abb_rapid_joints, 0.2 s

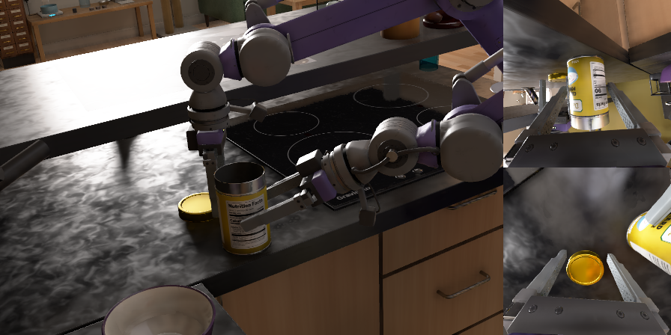R joints 30 32 99 4 83 1, 489 -476 27, 0 0 -100, 53 85 0, 80. L joints -45 28 123 -11 22 6, 487 -337 63, 65 -60 -47, 68 73 0, 80. Torso joints 284. Camera 882 464 546, -40 -82 -42, -88 48 -9
T_ROB_R: MoveAbsJ [30.2,31.8,99.1,4.0,83.0,1.4], vmax, fine, tool0;
T_ROB_R: g_MoveTo 80.0;
T_ROB_L: MoveAbsJ [-44.9,27.6,123.2,-10.6,22.3,5.5], vmax, fine, tool0;
T_ROB_L: g_MoveTo 80.0;
Set_torso [283.5];

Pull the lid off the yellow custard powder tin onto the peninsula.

T_ROB_R: MoveAbsJ [30.4,29.7,94.4,4.0,83.1,1.2], vmax, fine, tool0;
T_ROB_L: MoveAbsJ [-45.0,23.7,125.0,-11.0,22.4,5.9], vmax, fine, tool0;
